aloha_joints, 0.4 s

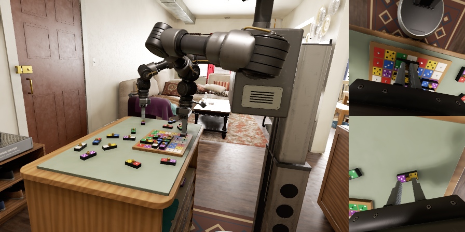R joints 94 25 -127 57 -60 22 -71, 645 -353 67, 0 1 -100, 31 -95 -1, 26. L joints 101 -22 -115 103 -60 4 -147, 329 -100 89, 0 0 -100, 2 100 0, 9. Torso joints 790. Base. Camera 179 870 413, 20 -95 -25, -97 -22 5
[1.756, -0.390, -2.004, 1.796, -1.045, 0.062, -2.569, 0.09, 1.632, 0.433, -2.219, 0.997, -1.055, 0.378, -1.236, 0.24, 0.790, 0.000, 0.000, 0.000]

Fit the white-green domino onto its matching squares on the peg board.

[1.755, -0.395, -2.005, 1.788, -1.044, 0.065, -2.591, 0.00, 1.632, 0.432, -2.219, 0.997, -1.055, 0.376, -1.234, 0.24, 0.789, 0.000, 0.000, 0.000]
